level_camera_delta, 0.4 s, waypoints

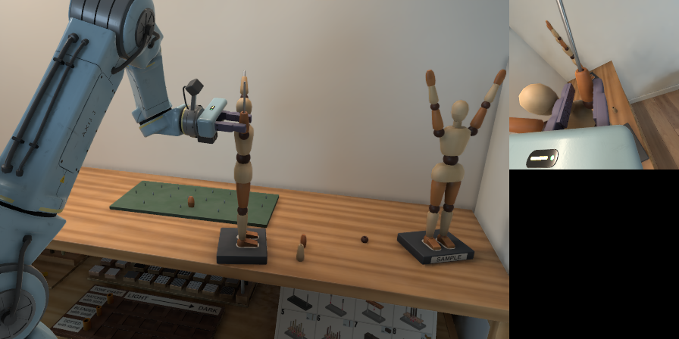R -24 216 849, 96 3 -26, -26 28 -92, 30. Camera 541, 1 34 94, 100 -2 0

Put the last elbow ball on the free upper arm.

R486496500500500500500
